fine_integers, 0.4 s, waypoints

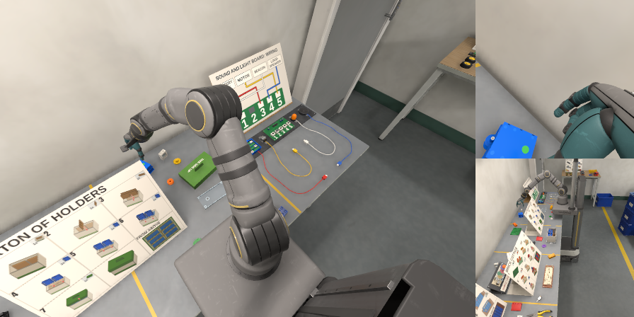R 595 107 934, -6 20 -98, 99 15 -2, 43, tips 12 2 104, 12 77 105, 5 36 62. Base. Head -40 55. Camera -5 113 1552, 44 -37 -82, -64 -77 0
59474,10745,93362,-19317,-22444,-1756,4258,1243,165,10396,1211,7740,10482,532,3626,6222,0,0,0,-6979,9584

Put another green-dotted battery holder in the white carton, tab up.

59228,14428,86500,-15683,-23281,-3069,4288,1243,188,10397,1216,7779,10480,534,3633,6173,9,-9,-1,-6986,9584
